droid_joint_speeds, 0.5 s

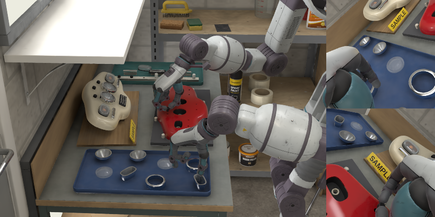R joints 21 15 -33 118 12 -76 10, 539 19 66, 2 2 -100, 87 50 3, 0, tips 24 43 134, 27 71 136, 9 55 81. L joints -7 36 13 122 50 -67 -18, 457 386 68, 0 0 -100, -90 43 0, 41, tips 22 -16 153, 21 -100 155, 8 -54 93. Torso joints 539. Base. Camera 451 1592 925, 6 -88 -48, -100 -6 -1

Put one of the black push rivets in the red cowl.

[0.00, 0.00, 0.00, -0.02, 0.00, 0.02, 0.00, 1.00, 0.000, 0.000, 0.000, 0.000, 0.000, 0.000, 0.000, 0.000, 0.000, 0.00, 0.00, 0.00, 0.00, 0.00, 0.00, 0.00, 0.65, 0.000, 0.000, 0.000, 0.000, 0.000, 0.000, 0.000, 0.000, 0.000, 0.000, 0.000, 0.000, 0.000]
